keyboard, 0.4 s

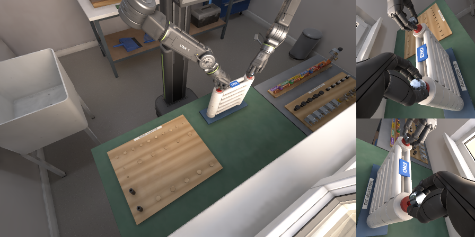R 212 609 577, -1 100 0, 100 1 -1, 8, tips 12 31 103, 19 54 105, 5 50 103, -8 33 49, -18 33 44. L 389 609 679, 1 100 0, 61 -1 79, 21, tips 17 -24 104, 20 -56 105, 5 -59 105, -8 -34 49, -18 -34 44. Base. Camera 1642, 2 84 54, 100 -2 0

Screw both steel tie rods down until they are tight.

R> d2 e31 x8 index 0 -1 0 middle 0 -2 0 little 0 1 -1 L> f1 e31 x15 thumb -2 -1 0 ring 0 -1 -1
